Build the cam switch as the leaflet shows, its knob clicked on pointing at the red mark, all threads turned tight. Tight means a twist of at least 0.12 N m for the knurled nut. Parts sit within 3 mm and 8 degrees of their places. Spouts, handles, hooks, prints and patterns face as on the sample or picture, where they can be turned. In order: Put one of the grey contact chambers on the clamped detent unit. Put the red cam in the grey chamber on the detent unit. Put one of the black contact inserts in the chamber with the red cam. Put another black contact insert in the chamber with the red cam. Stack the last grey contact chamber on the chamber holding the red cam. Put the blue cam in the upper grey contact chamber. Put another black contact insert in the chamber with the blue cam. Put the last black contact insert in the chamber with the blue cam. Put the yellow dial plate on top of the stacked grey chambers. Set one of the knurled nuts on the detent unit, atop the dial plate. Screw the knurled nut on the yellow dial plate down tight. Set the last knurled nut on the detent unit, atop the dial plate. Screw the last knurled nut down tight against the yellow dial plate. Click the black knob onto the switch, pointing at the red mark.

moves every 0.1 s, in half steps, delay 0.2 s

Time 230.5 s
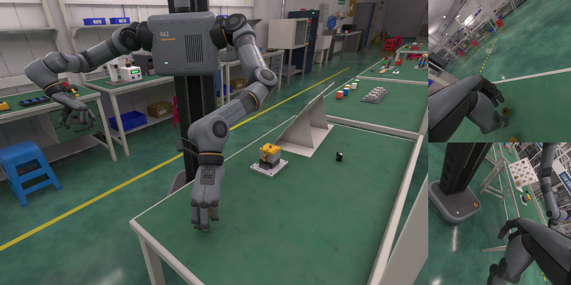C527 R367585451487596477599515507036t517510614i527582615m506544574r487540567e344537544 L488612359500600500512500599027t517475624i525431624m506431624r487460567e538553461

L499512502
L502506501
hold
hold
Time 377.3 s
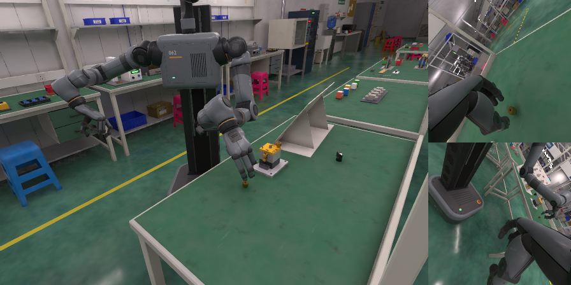C527 R369604474487596477599515507036t517510614i527582615m506544574r487540567e346557567 L518608405528596496473512596034t517478623i526428624m506427624r487460566e532596507

L508502498502484526500t500500501i500502500e501500498
L507502500501488520500t500495499i500504499m500503499r500500499e510498500
L506500499500492514500t500498500i500500499m500501500r500500501
L503500499500496507500t500499500i500499500e507498500
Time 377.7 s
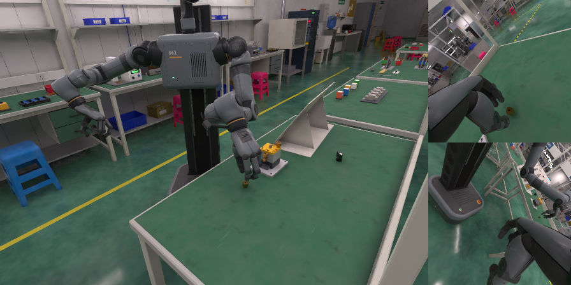C527 R369604474487596477599515507036t517510614i527582615m506544574r487540567e346557567 L520609404507600500459503591030t517477624i526431625m506430625r487460566e532595506

Lr500500501
hold
hold
L497514493
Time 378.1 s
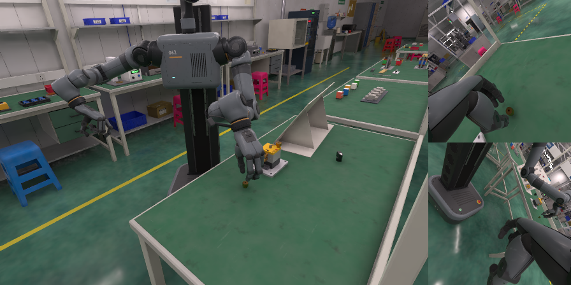C527 R369604474487596477599515507036t517510614i527582615m506544574r487540567e346557567 L520609404500600500455500589027t517475624i525432624m506432624r487460567e534595506

L492530487
L493536493
L497532498
L500522500
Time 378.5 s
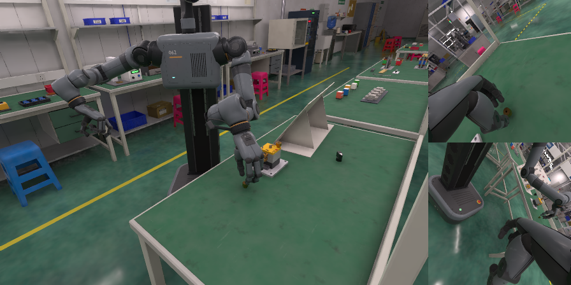C527 R369604474487596477599515507036t517510614i527582615m506544574r487540567e346557567 L519612403500600500455500589027t517475624i526431625m506432624r487460567e533595506

L500512500
hold
hold
hold
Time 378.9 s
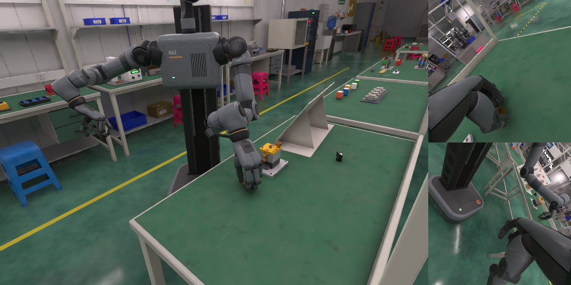C527 R369604474487596477599515507036t517510614i527582615m506544574r487540567e346557567 L519617402500600500455500589027t517475624i526431625m506432624r487460567e533596507

Lt500494500i500505500m500505500
hold
Li500505500m500505500
Lt500495500i500505500m500505500
Lt500495500i500505500m500505500
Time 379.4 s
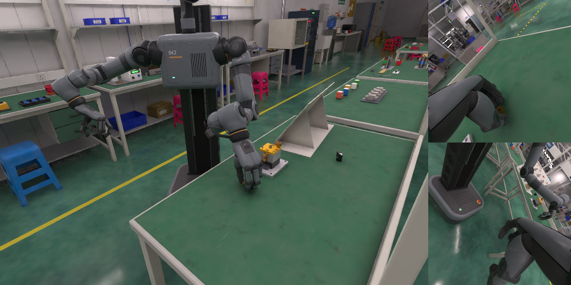C527 R369604474487596477599515507036t517510614i527582615m506544574r487540567e346557567 L519617402500600500455500589020t517472624i525434625m506435625r487460567e533596507

Lt500495500i500505500m500505500
Lt500500499i499505500m500500499
Lt500495499i500502500m500502499
Lt501490497i500503499m500504498r500500498
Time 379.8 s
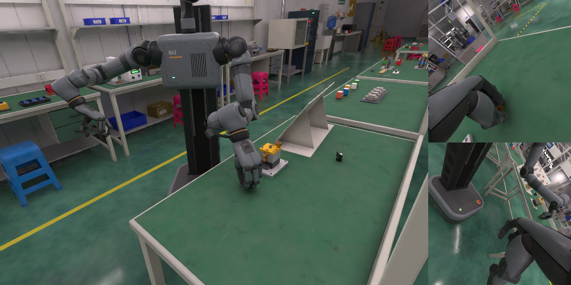C527 R369604474487596477599515507036t517510614i527582615m506544574r487540567e346557567 L519617402500600500455500589013t517468624i525439625m506439625r487460567e533596507

Lt501486496i500504498m500506498r500500497
Lt501489497i500504498m500505498
Li500505498m500506498r500500497
Lr500500497
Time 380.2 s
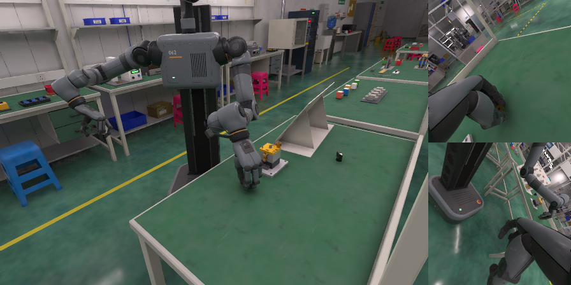C527 R369604474487596477599515507036t517510614i527582615m506544574r487540567e346557567 L519617402500600500455500589011t517467624i525440625m506439625r487460566e533596507

hold
Lr500500497
L502488504t501489497m500507497
L506468509497504501500r500500497
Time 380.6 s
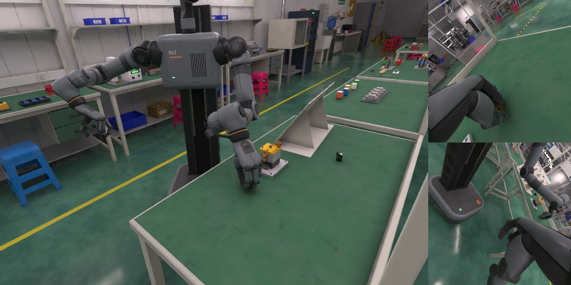C527 R369604474487596477599515507036t517510614i527582615m506544574r487540567e346557567 L519617402500600500455500589010t517467624i525440625m506439625r487460562e533596507

L513456521496514499500r500499497
L522456539496528499500i500505498
L530460549496534499500t501488496i500506498
L530462552496536499500t501487496r500499499
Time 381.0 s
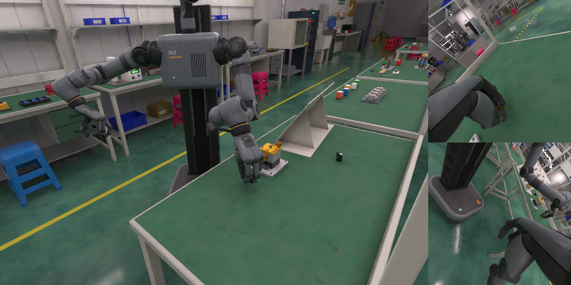C527 R369604473487596477599515507036t517510614i527582615m506544574r487540567e346557567 L520611405500600498460502592010t517467624i525440625m506439625r487460558e535596509

L530462552498536499500t501486496m500508497
L530464552498536499500r500498499
L531464550500536500500
L533464551501536498500
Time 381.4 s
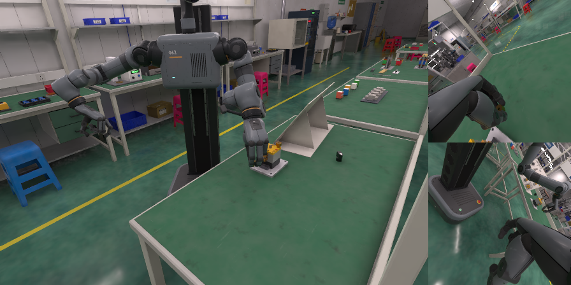C527 R369604474487596477599515507036t517510614i527582615m506544574r487540567e346557567 L527603416500600495486505599010t517466623i525441624m506439625r487458557e544598519

L530466549503536499500
L527470545504532501500
L522482535503524499500
L514500522502516501500
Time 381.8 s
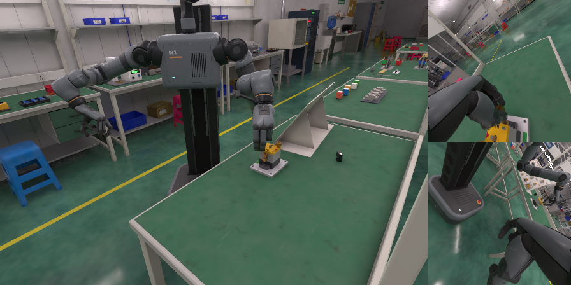C527 R369604473487596477599515507036t517510614i527582615m506544574r487540567e346557567 L532596426500600495510505599010t517466624i525440624m506439625r486457556e553597527

L508508510502508501500
hold
L500502500
hold
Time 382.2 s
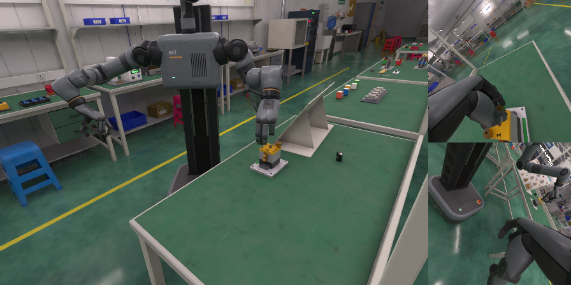C527 R369604474487596477599515507036t517510614i527582615m506544574r487540567e346557567 L537594433499600496527504596010t517466624i525440624m506439625r486457556e556596530

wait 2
L501502503
L501506503
L500508500
L500510500
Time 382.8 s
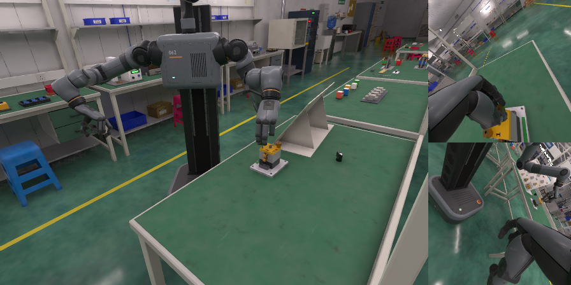C527 R369604474487596477599515507036t517510614i527582615m506544574r487540567e346557567 L537594433499600497527503596010t517466624i525440624m506439625r486457556e556596531

L500510500
L500512500
L499510502
L499506502
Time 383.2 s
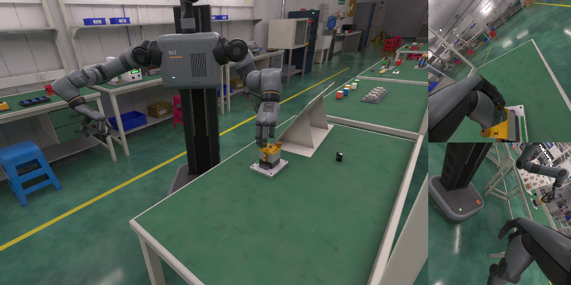C527 R369604474487596477599515507036t517510614i527582615m506544574r487540567e346557567 L537596433499600497527504596010t517466624i525440624m506439625r486457556e556597532

L500500500
hold
hold
hold
